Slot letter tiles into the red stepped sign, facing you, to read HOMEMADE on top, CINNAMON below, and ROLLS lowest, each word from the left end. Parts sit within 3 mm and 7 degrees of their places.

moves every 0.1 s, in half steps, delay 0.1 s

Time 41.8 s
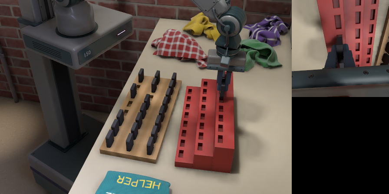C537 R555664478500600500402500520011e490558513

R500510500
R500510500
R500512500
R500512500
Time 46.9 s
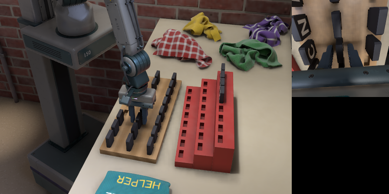C537 R488692472500600500404501527030e465552497

hold
hold
R499500502500502500470
hold
hold
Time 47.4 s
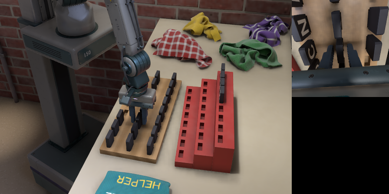C537 R488692473500600500404501528013e465552498

hold
R500492500
R500478500
R501452498e488466525
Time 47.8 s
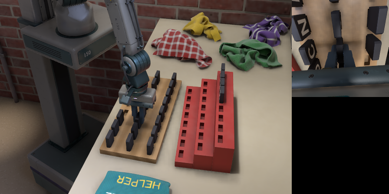C537 R488691473500600500404501528011e465552498

R503426499500498500500
R518408498
R540406496502496501500
R568418492
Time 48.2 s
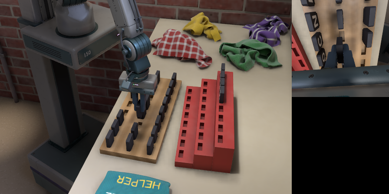C537 R490676473501600499404501527011e461543504

R591438493500496500500
R604454492500496500500
R609462491
R608462489500498500500
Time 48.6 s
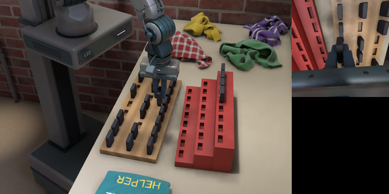C537 R508664471500600500403500524011e463539510

R608462489
R608462489500498500500
R608462489500496500500
R610464489
